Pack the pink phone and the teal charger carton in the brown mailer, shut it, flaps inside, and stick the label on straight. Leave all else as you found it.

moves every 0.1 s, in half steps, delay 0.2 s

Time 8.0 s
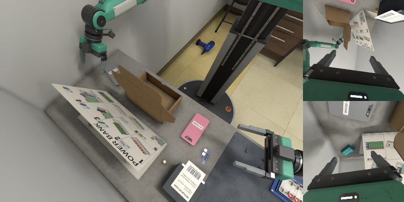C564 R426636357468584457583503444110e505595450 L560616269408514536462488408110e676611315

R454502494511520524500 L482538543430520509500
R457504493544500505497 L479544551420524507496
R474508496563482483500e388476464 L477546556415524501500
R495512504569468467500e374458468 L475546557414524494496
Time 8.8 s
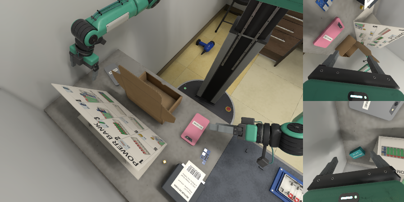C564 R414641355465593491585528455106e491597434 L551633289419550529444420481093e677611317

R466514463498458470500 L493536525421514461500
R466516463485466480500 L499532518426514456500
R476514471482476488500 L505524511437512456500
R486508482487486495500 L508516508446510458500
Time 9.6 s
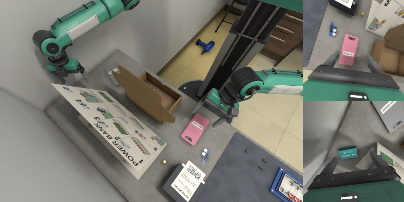C564 R405646345501599490600500504106e472587415 L549646299461588472420483558090e661615322

L504500500
hold
hold
hold
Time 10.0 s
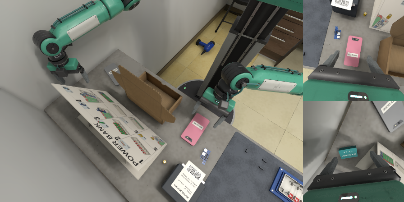C564 R405646345500599490600500504106e472587415 L549647299471588463421500561090e657616321

hold
R503498501
L504498500
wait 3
R494512492 L498520496
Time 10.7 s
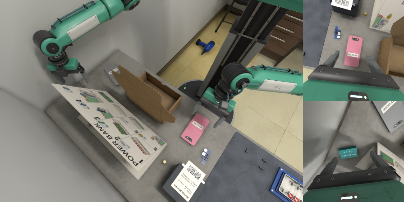C564 R405646345500599490600500503106e472587415 L549647298471588463421500561090e657616321

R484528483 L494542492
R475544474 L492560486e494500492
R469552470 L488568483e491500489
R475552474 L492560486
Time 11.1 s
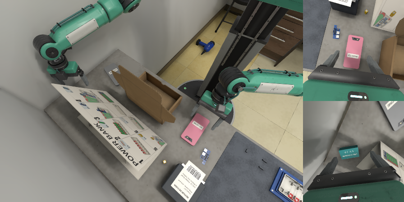C564 R402650343500599490600500503106e471587412 L548653297471588463421500561090e657616321

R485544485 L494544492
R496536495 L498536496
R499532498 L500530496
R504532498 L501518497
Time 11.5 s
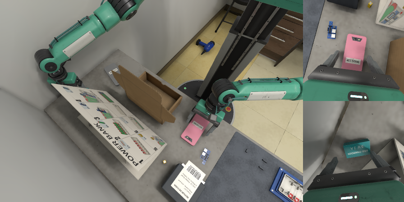C564 R397662338501599490600500503106e470587399 L546666294471588463421500561090e655616319

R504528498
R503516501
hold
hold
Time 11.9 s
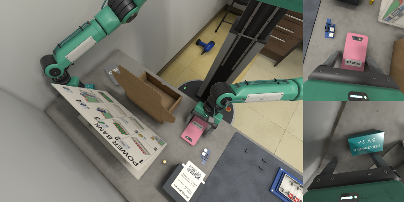C564 R397669337500599490600500504106e470587395 L546669294471588463421500561090e655616320

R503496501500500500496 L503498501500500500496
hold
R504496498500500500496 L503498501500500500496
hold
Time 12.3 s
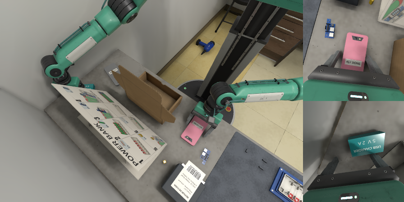C564 R397669338501599490600500503102e470587394 L546669294471588463421500561086e655616320

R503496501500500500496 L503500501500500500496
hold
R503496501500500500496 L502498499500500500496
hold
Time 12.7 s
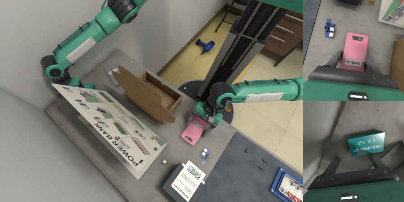C564 R397669337501599490600500503094e470587394 L546669294472589463421500561078e655616320

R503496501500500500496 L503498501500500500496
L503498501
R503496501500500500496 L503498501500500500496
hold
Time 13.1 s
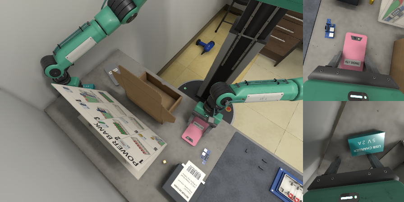C564 R397669338501599490600499504086e470587394 L546669294472589463421500561072e654616320

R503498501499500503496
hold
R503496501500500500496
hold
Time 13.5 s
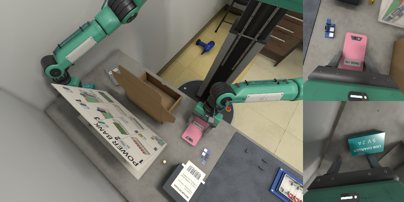C564 R397669338500599489600500504078e470587394 L546669294472589463421500561072e654616320

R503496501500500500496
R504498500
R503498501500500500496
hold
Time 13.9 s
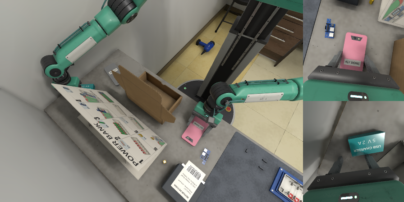C564 R397669338500599490600500504070e470587394 L546669294472589463421500561072e654616320

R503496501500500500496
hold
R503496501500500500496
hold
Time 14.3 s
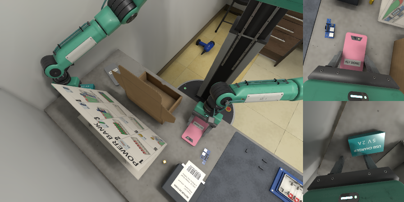C564 R397669338501599490600500504062e470587394 L546669294472589463421500561072e654616320

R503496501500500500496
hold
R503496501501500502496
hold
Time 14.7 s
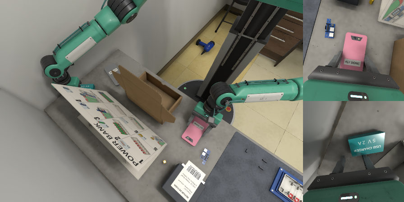C564 R397669338501599490600499504054e470587394 L546669294472589463421500561072e654616320

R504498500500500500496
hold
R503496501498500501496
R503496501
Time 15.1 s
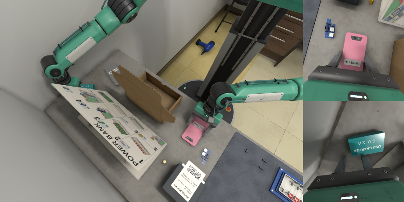C564 R397669338501599490600500504046e470587394 L546669294472589463421500561072e654616320

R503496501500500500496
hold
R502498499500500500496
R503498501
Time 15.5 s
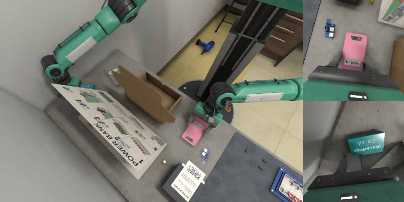C564 R397669338501599490600500504038e470587395 L546669294472589463421500561072e654616320

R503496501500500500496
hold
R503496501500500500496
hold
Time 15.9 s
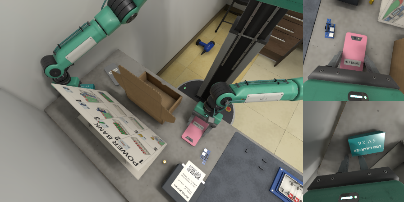C564 R397669337501599490600500504030e470587394 L546669294472589463421500561072e654616320

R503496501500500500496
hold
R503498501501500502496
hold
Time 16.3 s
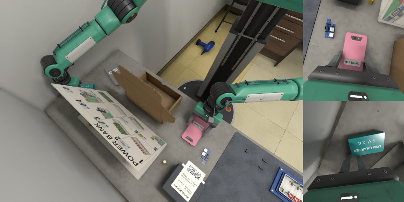C564 R397669338501599490600499504022e470587394 L546669294472589463421500561072e654616320

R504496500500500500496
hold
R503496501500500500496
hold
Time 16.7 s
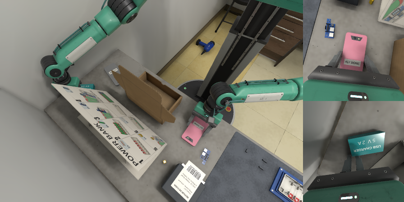C564 R397669337501599490600500504014e470587394 L546669294472589463421500561072e654616320

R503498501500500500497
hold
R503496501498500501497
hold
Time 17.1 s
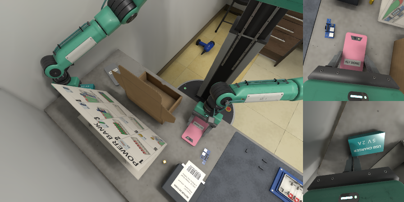C564 R397669338501599490600500504004e470587394 L546669294472589463421500561072e654616320

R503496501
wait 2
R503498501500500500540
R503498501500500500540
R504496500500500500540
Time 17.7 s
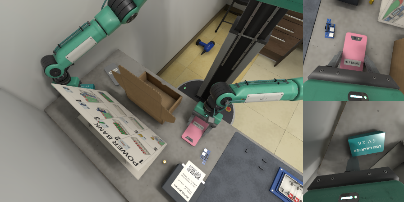C564 R397669338501599489600500504000e470587394 L546669294472589463421500561072e654616320

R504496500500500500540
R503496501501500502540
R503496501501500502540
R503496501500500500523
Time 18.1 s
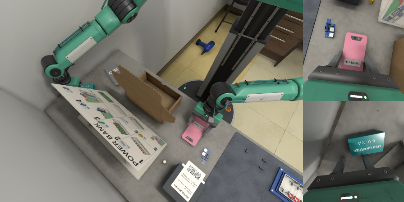C564 R397669337501599489600500504064e470587394 L546669294472589463421500561072e654616320

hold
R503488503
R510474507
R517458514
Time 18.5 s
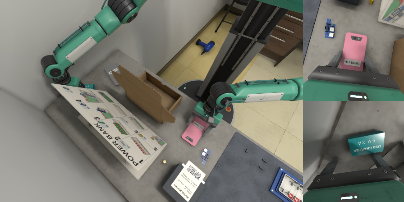C564 R397669337501599490600500504106e470587394 L546669294472589463421500561072e654616320

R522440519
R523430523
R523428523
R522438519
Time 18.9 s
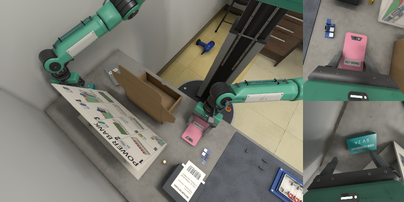C564 R399661340500599490600500504106e471588403 L546669294472589463421500561072e654616320

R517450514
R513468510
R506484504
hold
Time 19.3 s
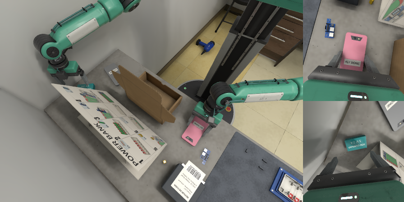C564 R404648344500599490600500504106e472587413 L546669294472589463421500561072e654616320

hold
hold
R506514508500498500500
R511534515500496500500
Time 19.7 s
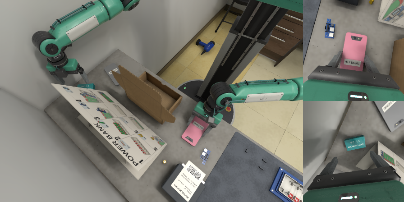C564 R404646344500599490600500504106e471587414 L546669294472589463421500561072e654616320

R512550517500496500500
R511552515500496500500
R509546509
R506538504
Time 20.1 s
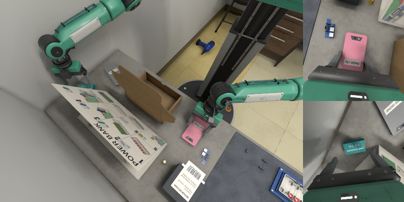C564 R405653347501599490600499506106e473588415 L546669294472589463421500561072e654616320

R503534501
R502534499
R502532499
R502528499
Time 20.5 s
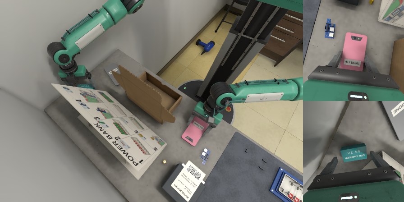C564 R406663348501599490600499507106e475590414 L546669294472589463421500561072e654616320

R503516501
hold
hold
R503496501501500502496
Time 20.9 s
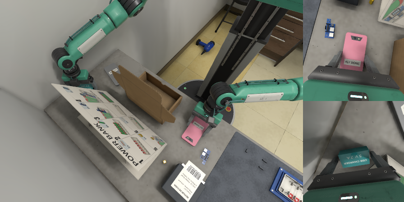C564 R406669347501599490600499507106e475591411 L546669294472589463421500561072e654616320

hold
R503498501500500500496
hold
R503496501500500500496
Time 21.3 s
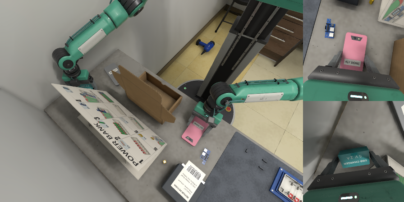C564 R406669348501599490600500507102e476592411 L546669294472589463421500561072e654616320

hold
R503496501500500500496
hold
R503498501498500501496
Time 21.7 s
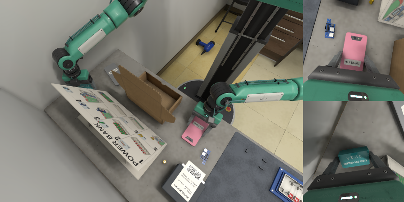C564 R406669348501599490600500507094e476591411 L546669294472589463421500561072e654616320

hold
R503496501500500500496
R502496499
R502496499500500500496
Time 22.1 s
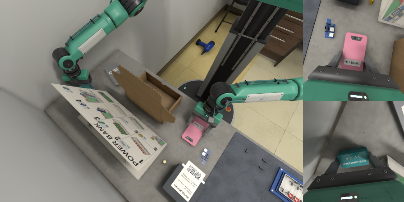C564 R406669348501599489600500507086e476592411 L546669294472589463421500561072e654616320

hold
R503496501501500502496
hold
hold
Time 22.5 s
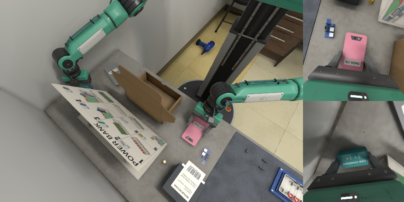C564 R406669347501599489600500507084e476592411 L546669294472589463421500561072e654616320

R503474501 L503480501
R506450504 L501458502498502501500
R522434514497508499500e509498540 L500436511499508503500
R543432529497516499500 L498424525499514503500
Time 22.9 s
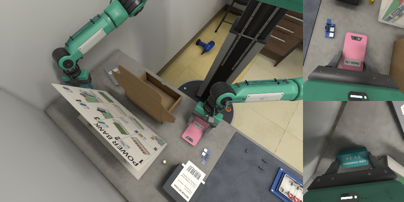C564 R406667348500599490600500507084e475591412 L546668294472589463421500561072e654616320

R570438545496526500500 L493424543497526503500e504496481
R591448558496534500500 L485432559493540505500e505496472
R605456563497536499500 L476440565494552507500
R609456559499538498500e580514583 L467448565496560506500
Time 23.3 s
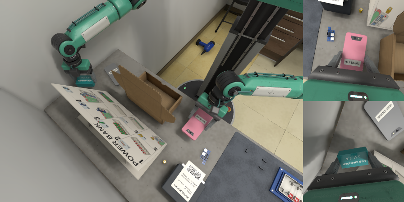C564 R414654353499599488600501495084e480592426 L544653299466588466429500570072e656615317

R611456547501540497500e586518565 L454462560500562504500
R614458535504544498500 L444476551501562502500
R610462521504546498500 L435490546500564500500
R600468508503546497500 L428498545502564499500
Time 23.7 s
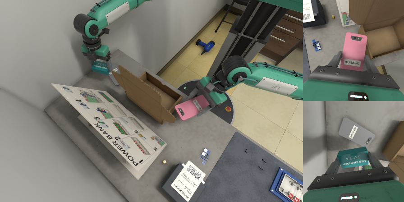C564 R436644366496599487595500468084e497595445 L537643313451585480463500593072e655614309

R580478504503536497500 L421504548501562497500
R558486503501524497500 L416506548500562496500
R532492503499512498500 L415506546499562494500
R512496501500504500500 L418506543499560494500
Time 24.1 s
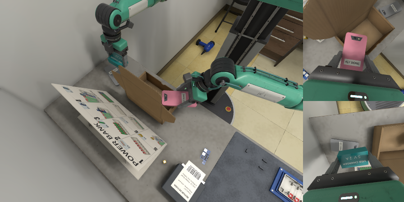C564 R457638369493599492580500440084e512599449 L522642323449586505510500600072e639610297

L428504536498552496500
L440500529499542498500
L459498520499530498500
L475498513499518498500
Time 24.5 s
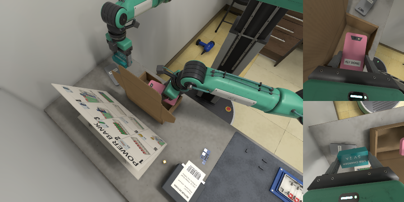C564 R460637369493599492577500436084e515600449 L505644332459588524551500586072e617602292

L489498505500508500500
hold
hold
hold
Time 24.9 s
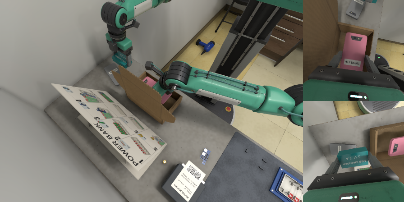C564 R460637369493599492577500436084e515600449 L498645335464589530564500577072e607598292

hold
R501498497 L502498499 B500500499
R501498493500498500500 L503498497 B499501498
R500498489 L503496492 B498501496
R501496487500498500500 L503496488500498500500 B497502494
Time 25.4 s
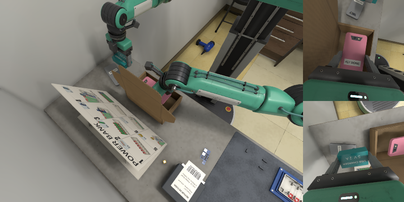C564 R460637369493599492577500436084e515600449 L498645335464588530564500577072e607598292

R499496483500498500500 L502496484500496500500 B497502492
R495498478500496500500 L501496482500496500500 B496502490
R494498472500494500500 L499496478500496500500 B495503489
R493498468498494501500 L498498477500494500500 B494504488
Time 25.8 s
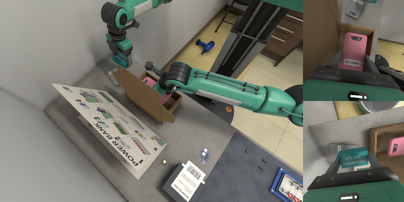C564 R460637369494599492577500436084e515601449 L498645335464588530564500577072e607598291

R494496466498494501500 L501498473499494503500 B494504486
R494496461500494500500 L501496469499494503500 B494504484
R490496458500494500500 L498496466500492500500 B493504483
R489498455500494500500 L497498464500492500500 B492505482
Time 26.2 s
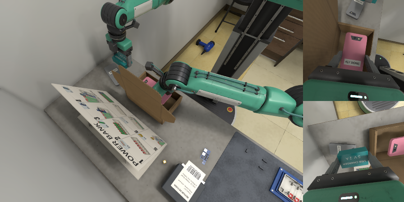C564 R460637369494599492577500436084e516602448 L498645335464588530564500577072e607597291

R490498452498492501500 L499498463500492500500 B492505481
R490496452499492503500 L501496462500492500500 B492505479
R488496448501492502500 L499494459500492500500e503490481 B491506478
R486498445500490500500 L497496458500492500500 B490506478
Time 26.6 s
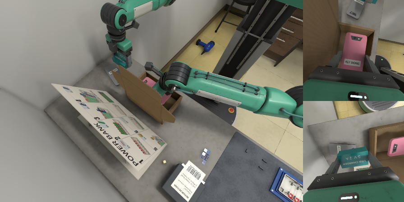C564 R460637368494599492577499436084e516603447 L498645334464588530564500577072e607597290

R487496442500490500500 L498496455501490502500 B490506477
R489496441498490501500 L499496454501490502500 B490506477
R487496442498490501500 L499496454500490500500 B490507476
R487496440500490500500 L499498452500490500500 B490507476
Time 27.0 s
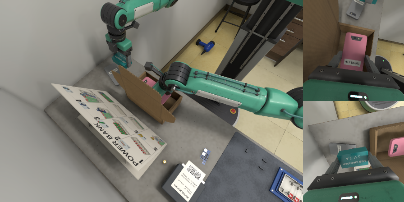C564 R460637369493599492577500436084e518604446 L498645335464588530564500577072e606595289

R487496440500490500500 L499498452498490501500 B490506475
R486498438500490500500 L498498451498490501500 B490506475
R487498440498490501500 L497496453500490500500 B490507475
R487496440498492501500 L499496452500490500500 B490507476
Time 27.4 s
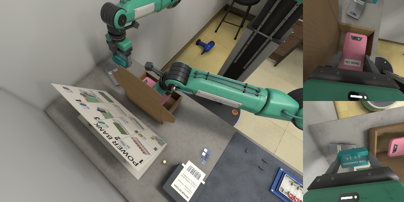C564 R460637369494599492577500437084e520604444 L498645335464588529564500577072e606595287

R488496439500492500500 L500496452501490502500 B490506476
R488496439500490500500 L499496454501490502500 B490506476
R486496445501490502500 L498496457500492500500 B490506477
R487496447499492503500 L497496458500492500500 B490506478
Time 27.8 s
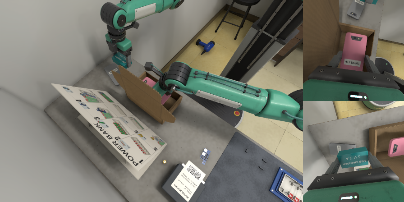C564 R460637368494600492577500436084e524603441 L498645334464588530563500577072e606594286

R489496446498492501500 L497496458500492500500 B491506478
R490498448500492500500 L499496459500492500500 B492506479
R489496450500492500500 L500496461500492500500 B492505480
R491498454500492500500 L499498463500492500500 B492505481
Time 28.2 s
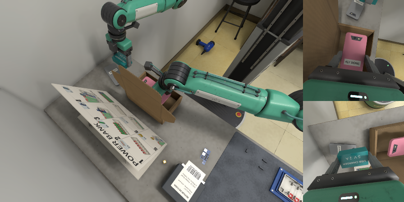C564 R460637369493599492577500436084e527602439 L498645335464588530564500577072e605593285

R491496460500492500500 L499496468498492501500 B493505483
R494496461500494500500 L500496470499494503500 B493504484
R492496462499494503500 L500498471501494502500 B494504485
R493496468499494503500 L501498473500494500500 B494504487
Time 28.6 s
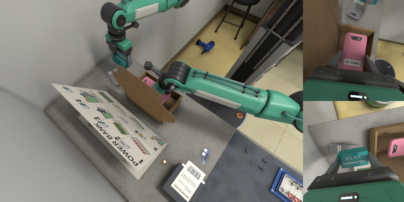C564 R460637369494600492577500436084e530600437 L498645335464589529564500577072e604592284

R494498472500496500500 L501496478500496500500 B495503489
R496496476500496500500 L500496480500496500500 B496502490
R498496481 L500496485 B497502491
R498498486500498500500 L501496487500498500500 B497502493
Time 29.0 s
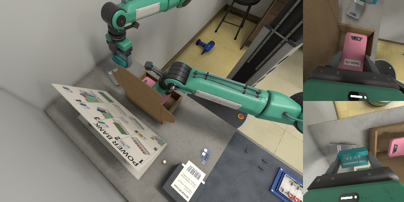C564 R460637369494599492577500436084e532598436 L498645335464588530564500577072e605592284

R499498487 L502496490 B498501495
R500496491 L504498494
L503498497500498500500 B499500499
L502498499
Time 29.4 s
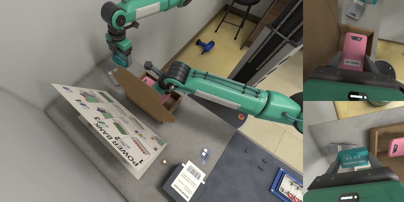C564 R460637369493599492577500436084e533597435 L498645335464588530564500577072e604592283

hold
hold
hold
hold
